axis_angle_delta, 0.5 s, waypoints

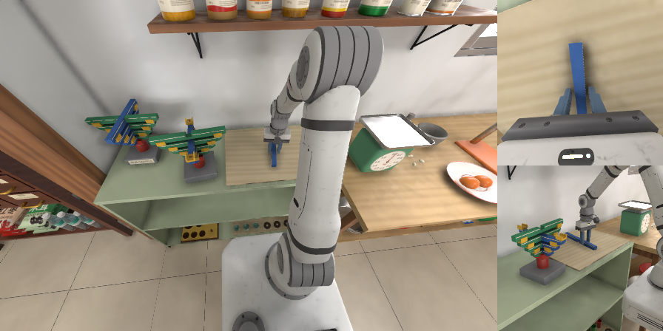R 535 -40 33, 1 0 -100, 18 98 0, 32. Base. Camera -1 142 610, 62 -7 -78, -11 -99 0

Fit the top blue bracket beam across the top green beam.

position: 0.0 0.0 -0.7; gripper: 0.0
base: 0.0 0.0 0.0
